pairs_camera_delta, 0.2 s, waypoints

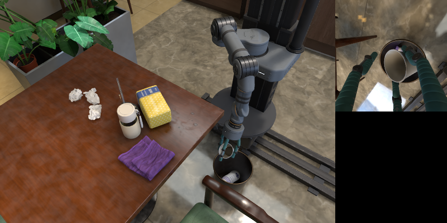R 309 234 1425, -14 83 54, -42 -54 73, 81. Camera 1626, -6 -64 -77

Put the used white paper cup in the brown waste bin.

position x=+28 y=+31 z=+8 rotation rx=+0.1 ry=+0.0 rz=+0.0 grip=-1
